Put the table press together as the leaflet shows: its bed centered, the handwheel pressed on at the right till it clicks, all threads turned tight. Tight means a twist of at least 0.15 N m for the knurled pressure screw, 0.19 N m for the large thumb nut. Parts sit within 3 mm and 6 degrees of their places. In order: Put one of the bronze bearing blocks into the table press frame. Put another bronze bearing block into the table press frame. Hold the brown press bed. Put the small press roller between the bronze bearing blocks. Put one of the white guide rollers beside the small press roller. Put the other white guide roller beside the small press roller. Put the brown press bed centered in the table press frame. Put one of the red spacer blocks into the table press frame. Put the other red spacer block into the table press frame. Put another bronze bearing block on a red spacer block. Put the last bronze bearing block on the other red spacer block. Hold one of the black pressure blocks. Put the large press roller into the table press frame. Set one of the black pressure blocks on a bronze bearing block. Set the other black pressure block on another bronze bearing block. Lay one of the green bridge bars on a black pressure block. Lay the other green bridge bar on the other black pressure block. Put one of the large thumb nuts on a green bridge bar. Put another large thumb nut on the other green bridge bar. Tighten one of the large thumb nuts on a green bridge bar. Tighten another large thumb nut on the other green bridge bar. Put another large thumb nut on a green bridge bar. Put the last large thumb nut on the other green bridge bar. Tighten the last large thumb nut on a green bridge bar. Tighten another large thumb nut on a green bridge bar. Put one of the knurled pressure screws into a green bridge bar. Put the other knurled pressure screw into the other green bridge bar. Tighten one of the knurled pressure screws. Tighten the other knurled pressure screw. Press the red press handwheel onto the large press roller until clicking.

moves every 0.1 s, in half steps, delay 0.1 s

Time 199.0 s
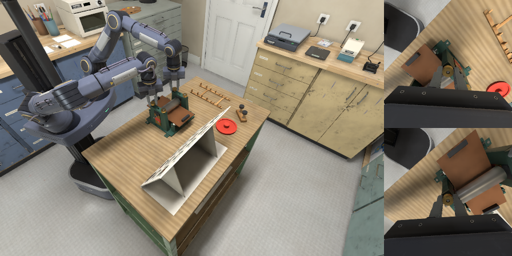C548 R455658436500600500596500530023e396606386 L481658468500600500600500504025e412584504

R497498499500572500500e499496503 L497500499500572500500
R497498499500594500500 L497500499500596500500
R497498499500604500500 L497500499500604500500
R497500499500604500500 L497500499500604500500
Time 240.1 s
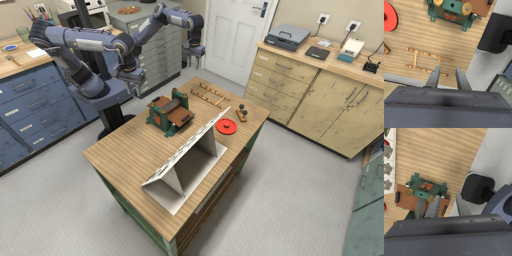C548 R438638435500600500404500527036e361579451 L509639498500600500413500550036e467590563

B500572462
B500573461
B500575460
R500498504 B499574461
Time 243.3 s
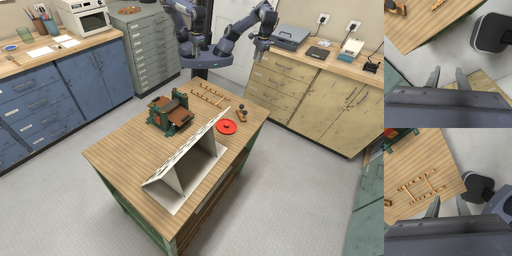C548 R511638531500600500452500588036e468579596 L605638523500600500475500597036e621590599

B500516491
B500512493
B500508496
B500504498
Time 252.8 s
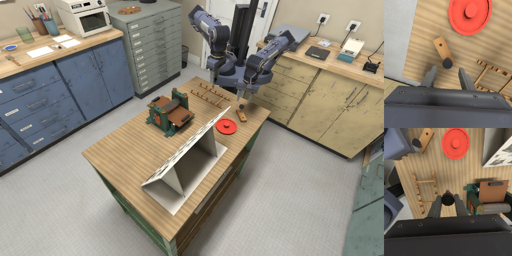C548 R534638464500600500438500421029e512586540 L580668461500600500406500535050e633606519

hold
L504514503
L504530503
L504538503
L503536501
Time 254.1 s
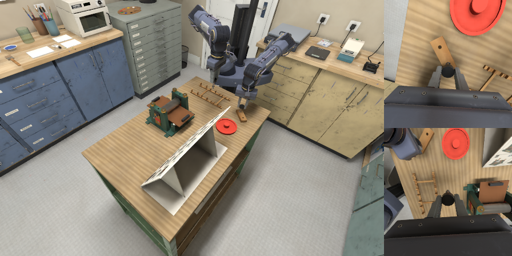C548 R534638464500600500438500421029e512586540 L580680461500600500406500534028e633609517

hold
L501476502
L504452503500496500500
L512428507498474501500
L526416512500452500500
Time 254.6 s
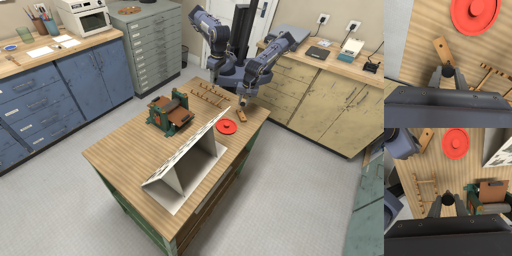C548 R534638464500600500438500421029e512586540 L581671461500600500404500526028e634605519

L544412517500442500500
L558414519500436500500
L567422524500436500500
L570426526502438499500e550454530
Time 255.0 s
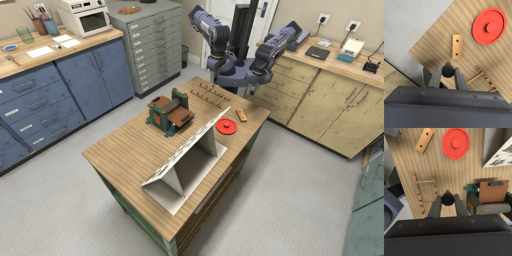C548 R534638464500600500438500421029e512586540 L592653465500600500402500480028e642593526

L573428527502438499500
L575430526500438500500
L575430526500436500500
L575432526500438500500
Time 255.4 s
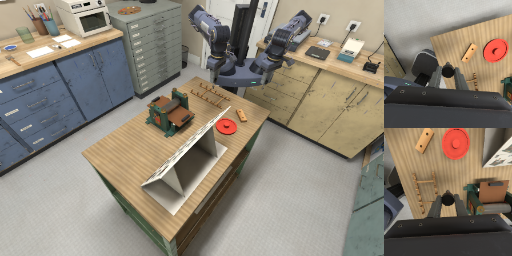C548 R534638464500600500438500421029e512586540 L608638470500600500422500437028e653583535

L569436524500442500500
L565440524502446499500
L552452520502456499500
L537466513500470500500
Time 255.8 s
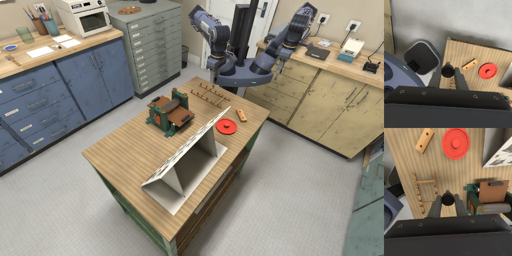C548 R534638464500600500438500421029e512586540 L621625474500600500452500412028e659577542

L521482508500484500500
hold
hold
hold
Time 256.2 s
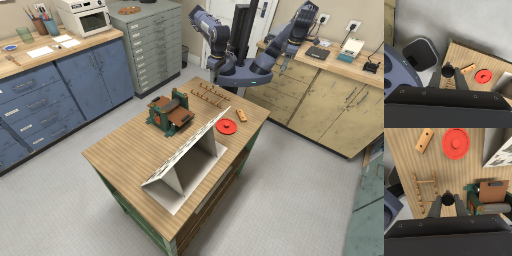C548 R534638464500600500438500421029e512586540 L623623475500600501458501409028e659577544

L502498504
B497498502
B491494505
R500496504 B483489508
B476485511
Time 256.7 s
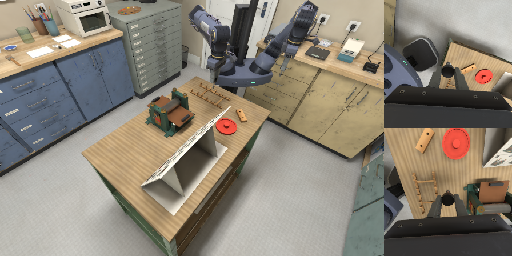C548 R534638466500600500439500421029e510586542 L623624477500600501459501409028e657576548

B471481515
B465477518
B460473520
B455470522
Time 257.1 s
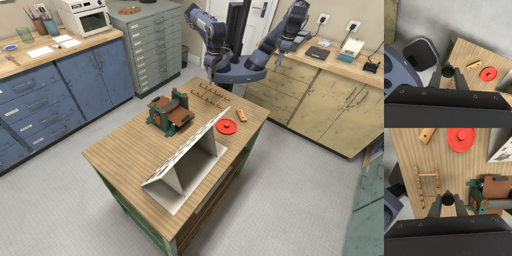C548 R529638475500600500443500418029e501586551 L618623491500600501464501407028e648576565

B451467525
B447465527
B445463528
B443461529
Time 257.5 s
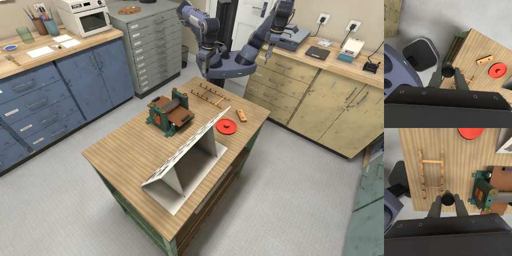C548 R522638490500600500449500414029e488586563 L609623512500600500471500404028e633576588

B442460530
B440460530
B442461529
B442461529
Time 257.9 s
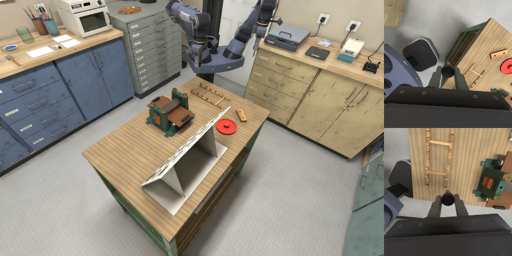C548 R511638506500600500457500410029e471586575 L596623536500600500479500402028e613576614

B444462528
B447464527
B451467525
B455470523
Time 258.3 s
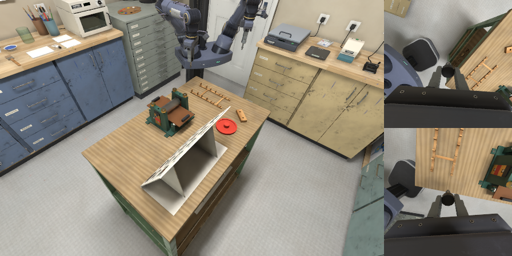C548 R500638520500600500465500406029e455586585 L582623557500600500488500401028e594577635

B459473521
B464476518
B471481514
B477485511
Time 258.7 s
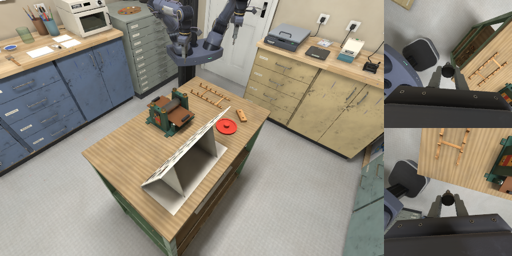C548 R492638529500600500471500404029e443586591 L571623571500600500494500400028e579577649

B484489508
B490494505
hold
hold
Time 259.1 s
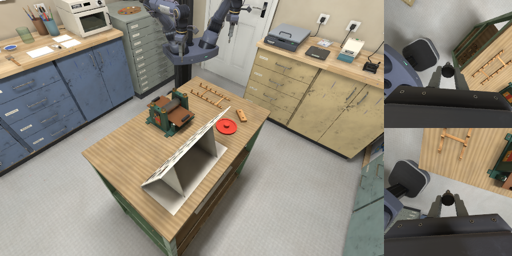C548 R488638532500600500473500404029e440586593 L567623576500600501496500400028e575577653

hold
R499498503
hold
hold
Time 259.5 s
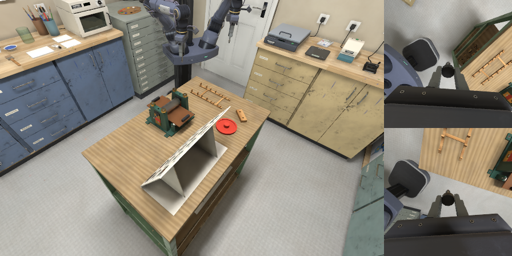C548 R489638532500600500473500404029e440586593 L567623576500600501496501400028e575576653

hold
B500499500
B502496500
B505489500
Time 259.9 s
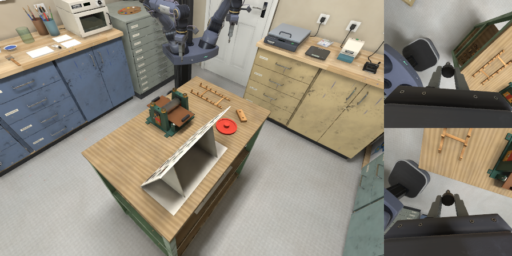C548 R488638532500600500473500404029e439586593 L567623576500600500496500400028e574576653

B508482500
B511475500
B514469499
B517462499
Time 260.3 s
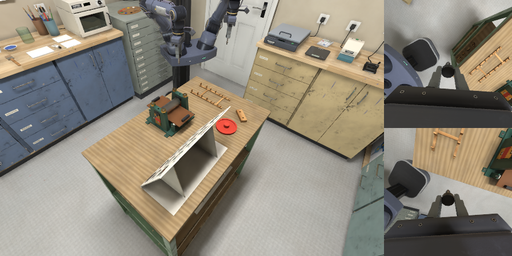C548 R481638523500600500473500404029e432586584 L560623567500600500496500400028e567577643

B519457500
B521452500
B523448499
B525444499
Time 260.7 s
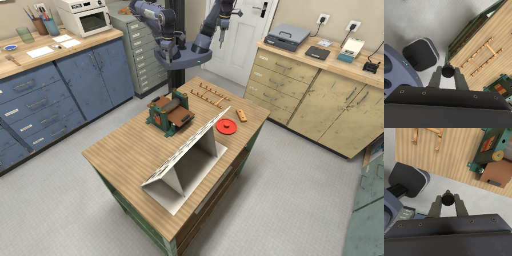C548 R467638505500600500472500404029e419586566 L546623549500600500496500400028e554576625

B526440499
B527438499
B528436499
B529433499
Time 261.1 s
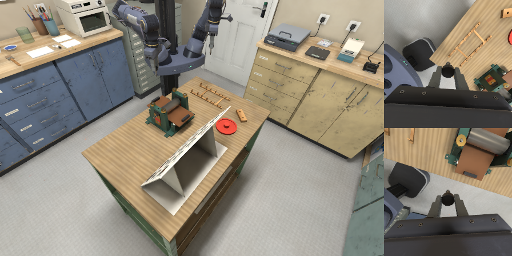C548 R449638482500600500472500404029e400586543 L528623525500600500495500400028e536576602

B529435499
B530434499
B529435499
B527437500
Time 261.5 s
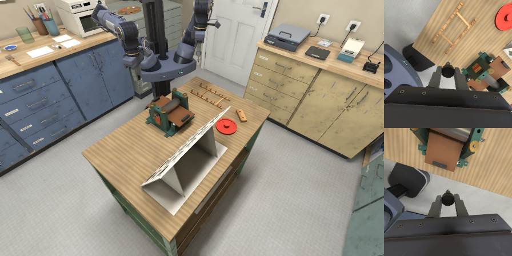C548 R430638457500600500472500404029e381586519 L509623500500600501495501400028e517576578

B526440500
B524444499
B523448499
B521452499
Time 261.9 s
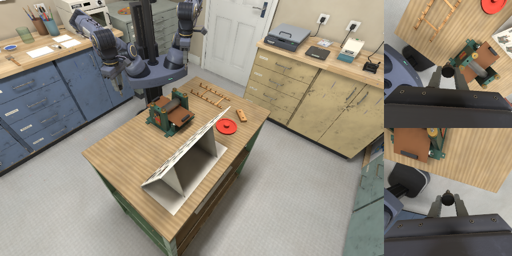C548 R413638436500600500472500404029e365586498 L492623479500600501495501400028e500576557

B519457499
B516464500
B514469500
B511476500
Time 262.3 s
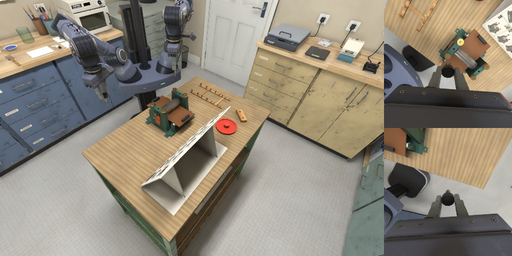C548 R401638422500600500472500404029e353586484 L481623465500600501495501400028e489576542

B508483500
B504491500
hold
hold
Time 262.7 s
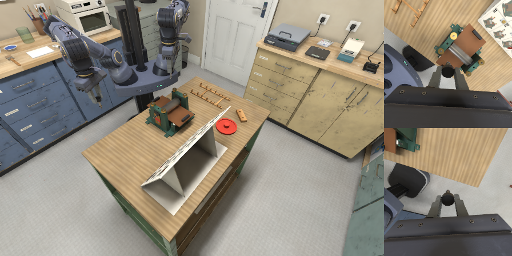C548 R398638418500600500472500404029e350586480 L478623461500600501495501400028e486576538

hold
hold
hold
hold
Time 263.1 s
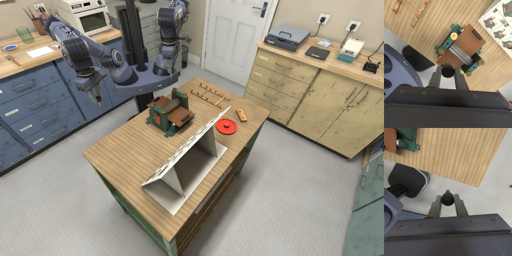C548 R398638418500600500472500404029e350586480 L478623461500600501495501400028e486576538

hold
R521496508500490500500
R545496512500476500500
R570496516500466500500
R586494519500458500500
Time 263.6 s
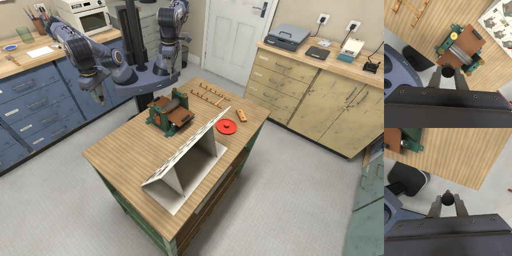C548 R405638419500600500483500401029e354587477 L478623461500600500495500400028e486576538

R597494522498452501500
R598494524498450501500
R597494522499450498500e561524464
R599494521499450498500e567528464
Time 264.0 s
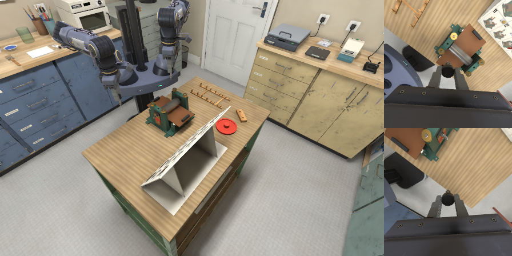C548 R425637423500600500519500402029e366591469 L478623461500600500495500400028e486577538

R599496521500450500500
R600496523500450500500 L502500504500498500500
R600500523500450500500 L506510504500488500500
R594506521499452498500 L513520505500476500500
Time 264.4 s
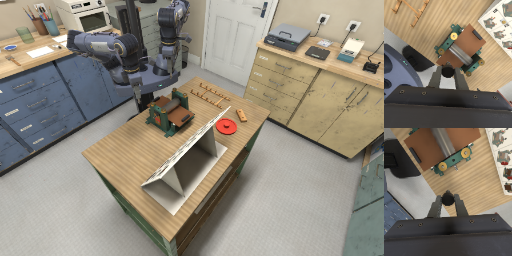C548 R447637427500600500554500416029e383596464 L478624461500600501496501400028e486576538

R582516518499456498500 L520532506500464500500
R561526515499464498500 L527542505498454501500
R530534508500480500500 L529546504498448501500
R511536504500490500500 L529548506499446498500
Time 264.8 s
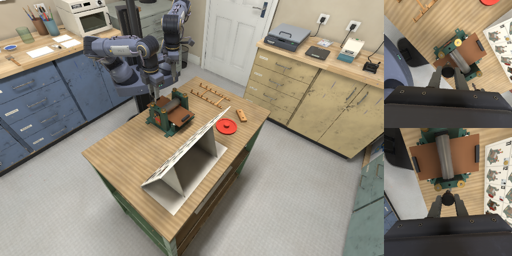C548 R463641430500600500576500435029e394601463 L483632461499600500526500403028e488576540

R499522503 L527546505499450498500
L520540506500456500500
L513538505500472500500
L506532504500490500500
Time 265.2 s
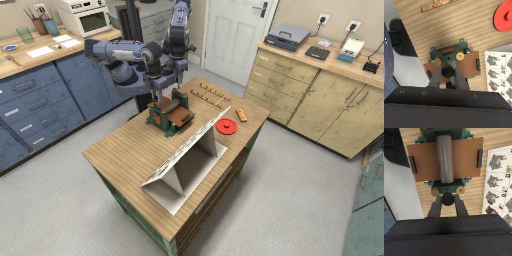C548 R463645430500600500578500437029e393601462 L488642462500600500557500418028e488576540

L504518503
L501504502
hold
hold
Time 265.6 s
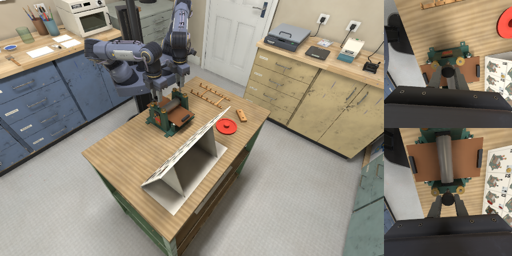C548 R463645430500600500578500437029e393601462 L489645462500600500559500419028e489576540

hold
hold
R498498501 L496498502
hold
L496498502
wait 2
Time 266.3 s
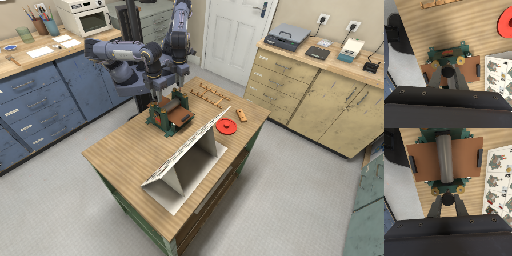C548 R463645430500600500578500437029e393601462 L488645462500600500559500419028e488576540

R499506503498500501500e500508496 L499506503498500501500
R499512503e497510493 L500512500
R498514501 L500514500
R499512503 L499512503
R499512503 L499512503
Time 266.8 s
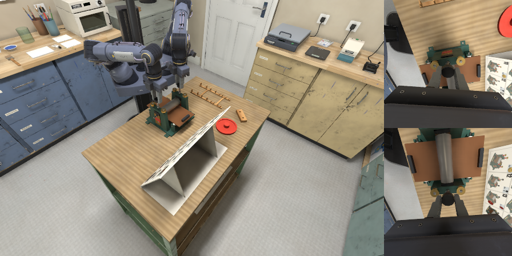C548 R463648430500600500578500437029e392603461 L488648462499600500559500419028e489576540

R499510503 L499510503
R499506503 L499506503
hold
hold
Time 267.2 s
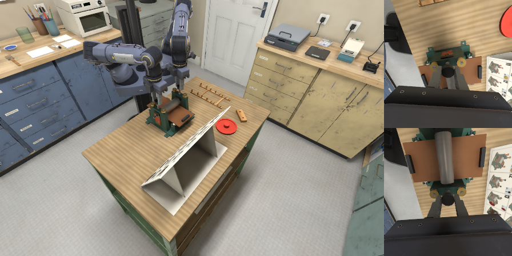C548 R463649430500600500578500437029e392603461 L489650462499600500559500419028e489576539

R499500503500522500500 L499500503500522500500
R499500503500548500500 L499500503500548500500
R499500503498574501500 L499500503498574501500
R499500503498594501500e503494507 L499500503498594501500
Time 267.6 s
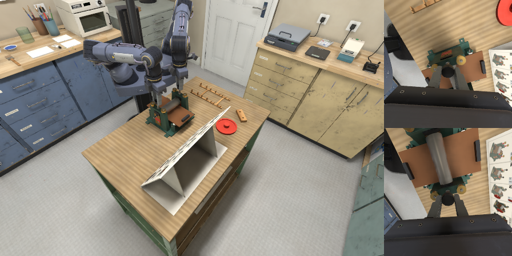C548 R463649430499600500553500415029e392601462 L488650462499600500529500404028e491577540

R499500503499602498500 L499500503498602501500
R499500503499604498500 L499500503497604499500
R499500503498606501500 L499500503497606499500e528512498
R499500503498604501500 L498500501498604501500
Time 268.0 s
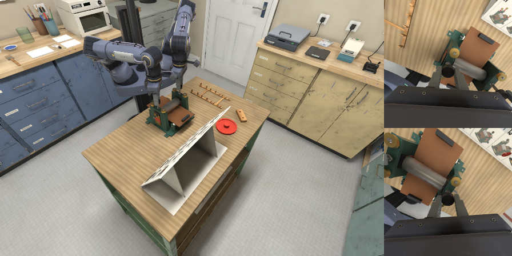C548 R463650430499600500479500402029e393599464 L489650462499600500454500411028e496579540

R499500503498606501500e505494506 L498500501498606501500
R499500503498606501500 L498500501498606501500
R499500503498606501500 L498500501498606501500
R499500503498606501500 L498500501498606501500
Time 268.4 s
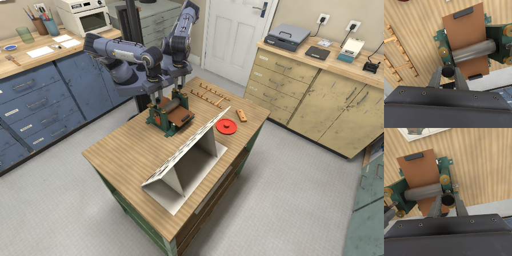C548 R463650430499600500415499447029e394596466 L489650462499600500404500471028e500581539

R499500503498606501500 L498500501498606501500
R499500503498604501500e506494508 L498500501496604502500
R499500503498606501500 L498500501496604502500
R499500503500604500500 L498500501498604501500
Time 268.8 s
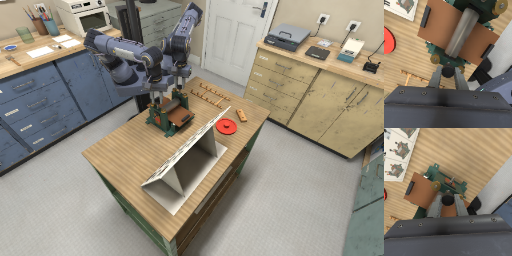C548 R463650430500600500403499523029e395594468 L489650462499600500412500547028e504584539

R499500503500606500500 L498500501500608500500
R499500503500606500500 L496500502498606501500e525522492
R499500503500608500500 L496500502498606501500
R499500503500606500500e506494508 L496500502498604501500
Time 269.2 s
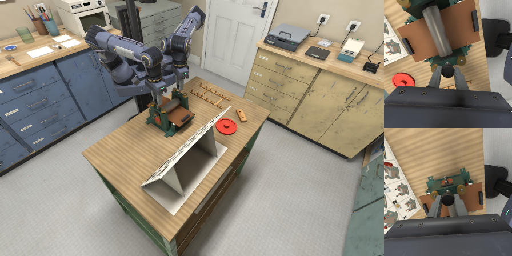C548 R463650430500600500449500586029e396591472 L489650462499600500472500596028e508587538

R499500503498604501500 L496500502498606501500
R499500503500602500510 L496500502498602501511
R499500503500584500500 L496500502498584501500
R497500504498558501500 L496500502498558501500
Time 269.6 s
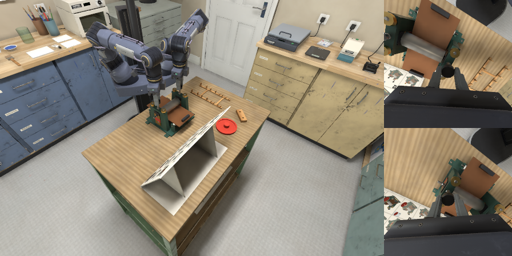C548 R463650430500600500518500598030e398589474 L489650462499600500543500590028e512590537

R497500504500510500500 L496500502498510501500
R498498501500464500500 L499500503500464500500
R498500501500428500500e494514483 L499500503500428500500
R498498501500404500500 L500498500500404500500
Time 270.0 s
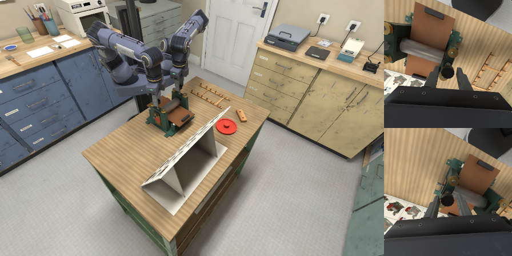C548 R463650430500600500500500600039e397590473 L489650462499600500526500597039e511589537

R498498501500394500500 L498498501500394500500e487488502
R499498503500392500500 L499498503500392500500
R499500503500394500500 L499498503500394500500
R498500501500394500500 L498498501501394502500
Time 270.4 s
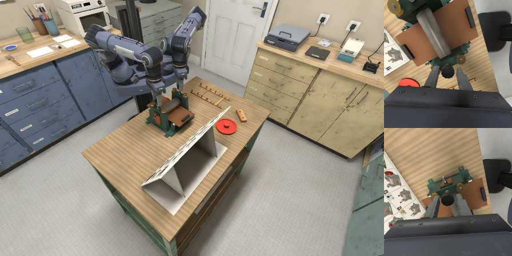C548 R463650430500600500429500570039e396592471 L488650462499600500450500586039e507586538

R498500501500392500500e496520482 L499498503501392502500
R498498501500392500500 L499498503502392499500
R498498501501394502500 L499498503502394499500
R499498503501392502500 L498498501500392500500
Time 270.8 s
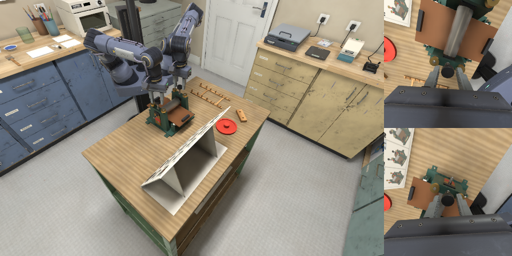C548 R463650430499600500400499497039e394595468 L488650462499600500403499522039e502583539

R499500503500394500500 L501500502501396502500
R498498501500394500500e495518485 L499500503501394502500
R499498503500392500500 L499498503500392500500
R499500503500392500500 L498498501502392499500e486494498
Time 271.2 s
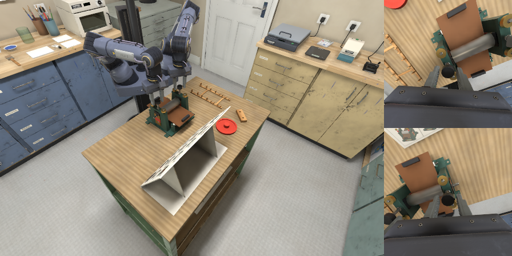C548 R463650430499600500432499426039e393597465 L489650462499600499416499446039e498580540

R499500503500392500500 L498498501500392500500
R499500503501394502500 L501500502500392500500
R499498503501396502500e501518488 L499498503501394502500
R501498502500394500500 L499498503501394502500
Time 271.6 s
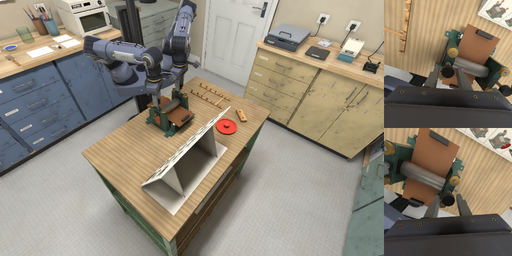C548 R463650430499600500506500400039e393600463 L488650462499600499481499402039e494578540

R498498501500392500500 L498498501500394500500
R499498503500396500480 L499500503502398499480
R499498503500416500500e499516489 L499500503502416499500
R501500502500438500500 L501498502500438500500
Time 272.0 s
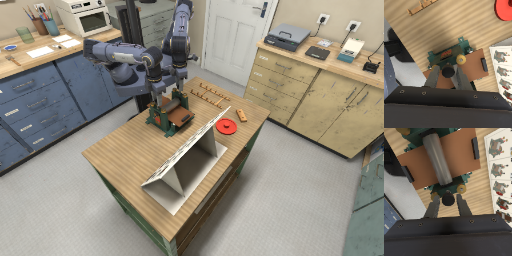C548 R463650430500600499571500430039e392603461 L488650462499600500551500414033e489577539

R498500501500468500500 L499498503500468500500
L499498503
hold
R499498503500500500500 L499498503500500500500
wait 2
R499498503500522500500 L499498503500522500500
